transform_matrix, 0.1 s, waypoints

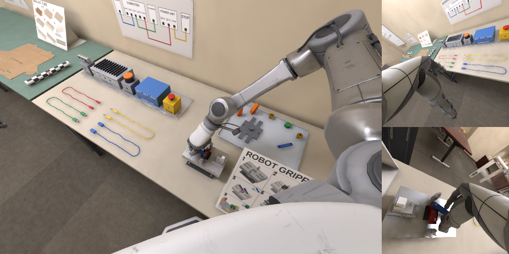R 434 -162 93, 13 -7 -99, -33 94 -10, 9, tips 17 33 122, 18 69 124, 7 47 79, -11 43 71. L 473 399 372, 0 0 -100, -100 0 0, 104, tips 9 10 133, 25 -112 135, 6 -113 135, -11 -113 131. Base. Camera 124 -21 729, 56 -18 -81, -30 -95 0
right matrix: -0.936 -0.326 0.129 0.434 -0.336 0.940 -0.065 -0.162 -0.100 -0.105 -0.989 0.093; gripper: 0.009; thumb: 0.017 0.033 0.122; index: 0.018 0.069 0.124; middle: 0.007 0.047 0.079; ring: -0.011 0.043 0.071
left matrix: 0.001 -1.000 -0.002 0.473 -1.000 -0.001 0.000 0.399 0.000 0.002 -1.000 0.372; gripper: 0.104; thumb: 0.009 0.010 0.133; index: 0.025 -0.112 0.135; middle: 0.006 -0.113 0.135; ring: -0.011 -0.113 0.131
base: 0.000 0.000 0.000

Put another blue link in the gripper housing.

right matrix: -0.937 -0.329 0.122 0.434 -0.338 0.939 -0.062 -0.162 -0.094 -0.099 -0.991 0.108; middle: 0.007 0.047 0.080
left matrix: 0.001 -1.000 -0.001 0.473 -1.000 -0.001 0.000 0.399 0.000 0.001 -1.000 0.372
base: -0.001 0.000 0.001
